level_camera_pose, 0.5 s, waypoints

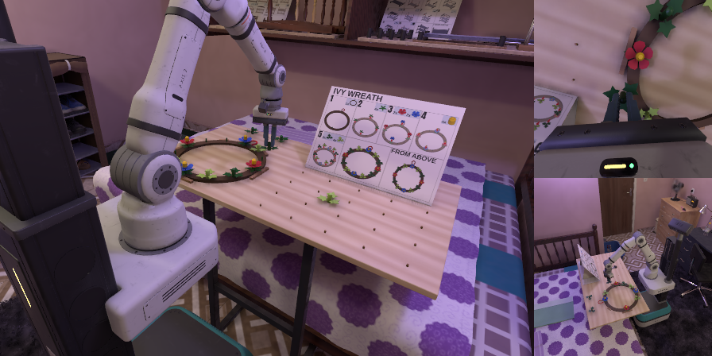R 26 398 999, 1 100 0, -98 1 21, 12. Base. Camera 506, 2 47 88, 100 -4 0
R506600500501600500402501521012 B500500500

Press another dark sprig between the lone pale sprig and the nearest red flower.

R501602505501600500404501527000
